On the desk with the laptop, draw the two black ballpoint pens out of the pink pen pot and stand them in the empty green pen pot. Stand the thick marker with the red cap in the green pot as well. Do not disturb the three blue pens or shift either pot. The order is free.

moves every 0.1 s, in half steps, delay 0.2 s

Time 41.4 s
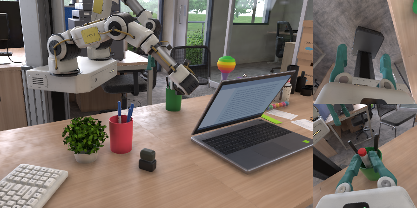C518 R524573541484525596599501516015e470514508 L496567591500600500480500402072e437469615

hold
hold
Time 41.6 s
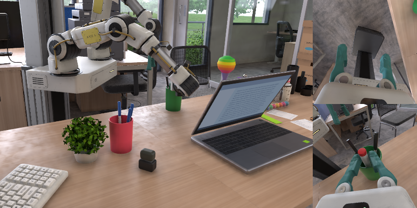C518 R524574541484525596599501516031e470514508 L496567591500600500480500402072e438469615

hold
hold
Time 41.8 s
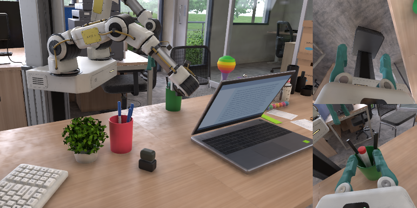C518 R524574541484525596599501516033e470514508 L496567591500600500480500402072e438469615

hold
hold
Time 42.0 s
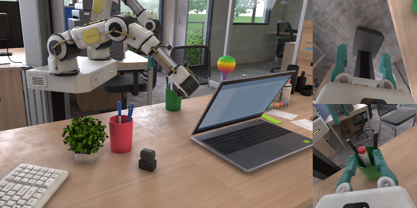C518 R524574541484525596599501516033e470514508 L496567591500600500480500402072e438469615

hold
hold
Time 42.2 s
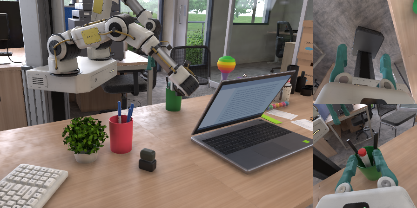C518 R524574541484525596599501516033e470514508 L496567591500600500480500402072e438469615

hold
hold
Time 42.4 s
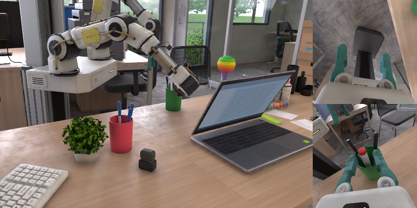C518 R524574541484525596599501516033e470514508 L496567591500600500480500402072e438469615

R499490490
R500478479
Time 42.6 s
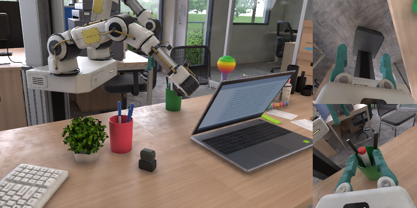C518 R524574541484525596599501516033e470514508 L496567591500600500480500402072e438469615

R497460463
R490444451500500500539
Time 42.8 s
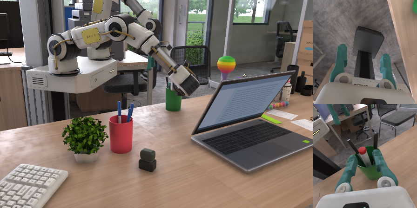C518 R524572539484525596599501516033e470514508 L496567591500600500480500402072e438469615

R476432447e472460476
R464428452
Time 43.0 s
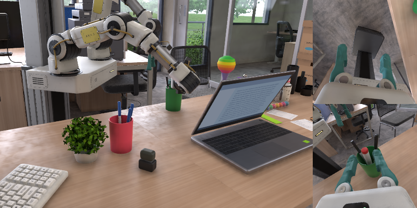C518 R523567535484525596599501516033e468511506 L496567591500600500480500402072e438469615

R458432460
R457438468
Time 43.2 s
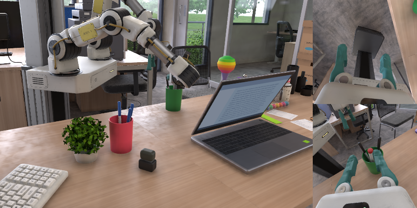C518 R520560530484525596599501516035e465506504 L496567591500600500480500402072e438469615

R465452477
R476466484
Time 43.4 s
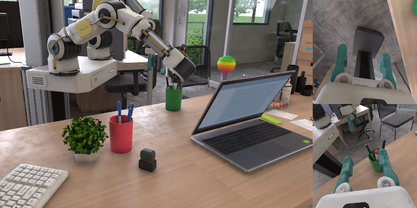C518 R516554526485525596599501516072e461501503 L496567591500600500480500402072e438469615

R488482492
R493494498
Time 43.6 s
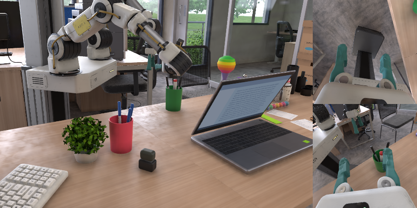C518 R514551524485525596599501516072e459498503 L496567591500600500480500402072e438469615

hold
hold
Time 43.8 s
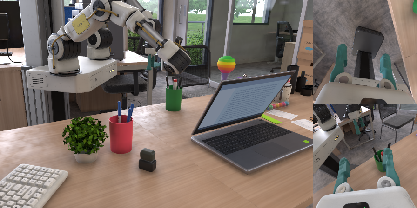C518 R513550524484525596599501516072e459498503 L496567591500600500480500402072e438469615

hold
hold
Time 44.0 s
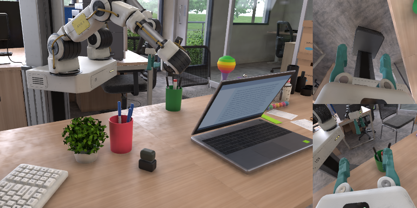C518 R513550524484525596599501516072e459498503 L496567591500600500480500402072e438469615

hold
hold
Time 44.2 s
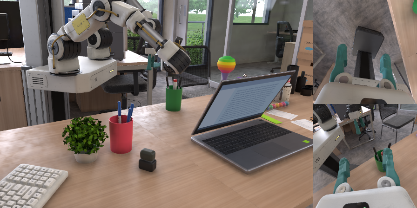C518 R513550524484525596599501516072e459498503 L496567591500600500480500402072e438469615

hold
hold
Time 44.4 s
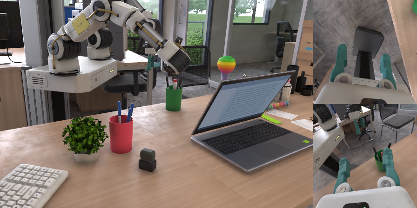C518 R513550524484525596599501516072e459498503 L496567591500600500480500402072e438469615

hold
hold
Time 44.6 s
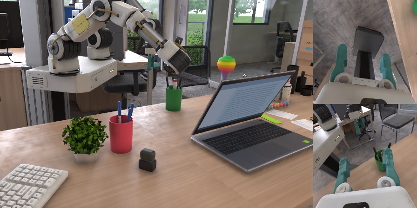C518 R513550524484525596599501516072e459498503 L496567591500600500480500402072e438469615

done
